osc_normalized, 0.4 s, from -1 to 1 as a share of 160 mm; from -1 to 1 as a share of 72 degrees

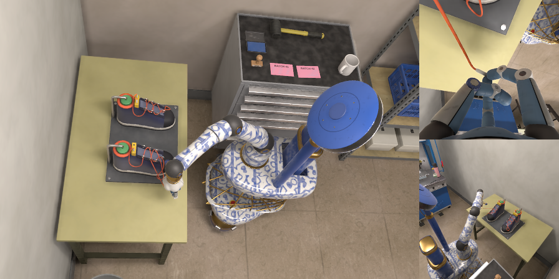R 498 288 108, -6 1 -100, -98 17 7, 12, tips 0 28 101, 7 0 134, -7 0 134. Base. Camera 627 930 1962, -14 -44 -89, -99 -2 17

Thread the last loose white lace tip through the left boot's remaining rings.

[-0.028, 0.026, -0.079, 0.000, 0.000, 0.000, 0.88, 0.000, 0.000, 0.000, 0.000, 0.000, 0.000, 0.000, 0.000, 0.000, 0.000, 0.000, 0.000]
